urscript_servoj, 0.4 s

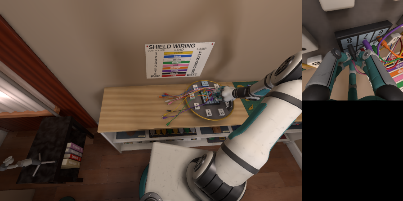R joints 31 45 104 66 39 -131, 615 -170 91, 45 40 -80, 57 56 60, 6, tips 0 -11 142, 9 -3 142, 6 9 143, -7 9 143, -10 -3 142. Torso joints 732. Base. Camera 9 197 865, 53 9 -85, 16 -99 0
servoj([0.5480, 0.7885, 1.8155, 1.1444, 0.6798, -2.2864])
rq_move(245)
set_thumb([0.000, -0.011, 0.142])
set_index([0.009, -0.003, 0.142])
set_middle([0.006, 0.009, 0.143])
set_ring([-0.007, 0.009, 0.143])
set_little([-0.010, -0.003, 0.142])
set_torso([0.732])
set_base([0.000, 0.000, 0.0000])

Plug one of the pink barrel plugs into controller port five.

servoj([0.5462, 0.7969, 1.8134, 1.1510, 0.6763, -2.2942])
rq_move(243)
set_thumb([0.000, 0.005, 0.131])
set_index([-0.015, 0.005, 0.122])
set_middle([-0.010, -0.013, 0.122])
set_ring([0.009, -0.012, 0.123])
set_little([0.014, 0.005, 0.123])
